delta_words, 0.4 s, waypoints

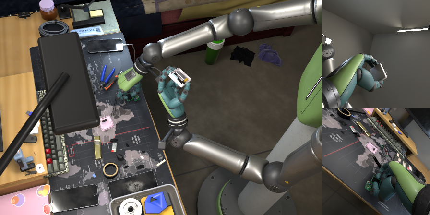R -50 1145 797, 1 100 0, -89 1 -46, 5, tips 18 32 107, 18 60 108, 6 43 68, -9 40 60, -21 39 54. L 110 819 642, 34 -93 13, 74 18 -64, 48, tips 15 -18 124, 24 -81 125, 6 -81 125, -10 -43 56, -22 -42 51. Camera 1144, 6 83 55, 100 -7 0

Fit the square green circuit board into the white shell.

R right 2 up 23 cw 1 tipleft 1 close 5t501508496i502492495m500500497r500501497l500501498 L right 0 close 15t503466489i499519497m500518495r500500500l501501501
